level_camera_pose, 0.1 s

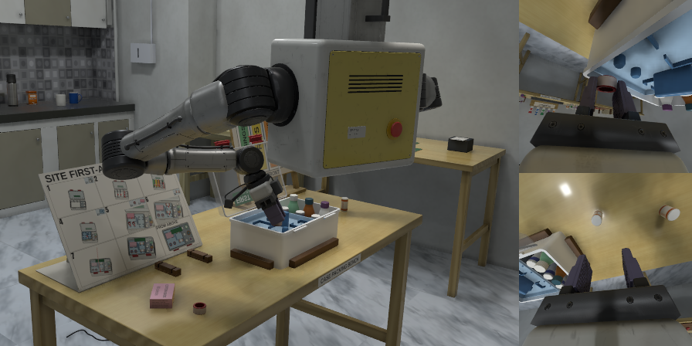R 221 410 1802, 0 100 0, 72 0 69, 50. L 63 451 1395, 49 87 -8, 13 2 99, 28. Base. Camera 588, 1 23 97, 100 -3 0
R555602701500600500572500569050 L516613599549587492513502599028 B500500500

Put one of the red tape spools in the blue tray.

R555602700500600499572500569050 L521615608550586493512500599000
